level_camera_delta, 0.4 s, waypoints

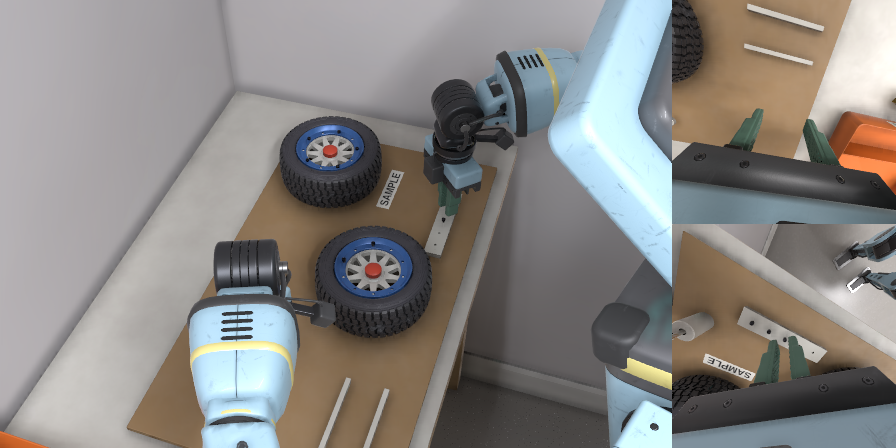R 153 1016 973, -1 100 0, 39 0 -92, 14. L -129 930 593, 0 100 -1, -33 -1 -94, 57. Base. Camera 1078, -3 74 68, 100 4 0

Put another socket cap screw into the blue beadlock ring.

R501528501500500500500 L500500500 B500500500
